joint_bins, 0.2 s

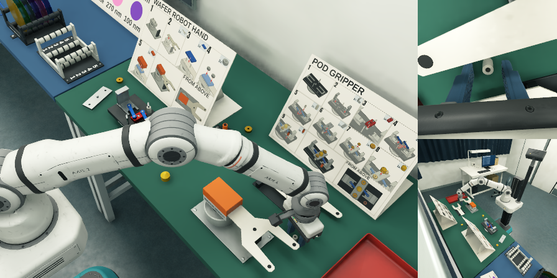R joints 39 66 63 0 52 -27, 596 -432 27, -1 1 -100, 21 98 1, 36. Torso joints 605. Base. Camera 24 -737 1142, 42 49 -76, 75 -66 0

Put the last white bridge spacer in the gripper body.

128 131 127 128 127 128 83 128 128 128 128
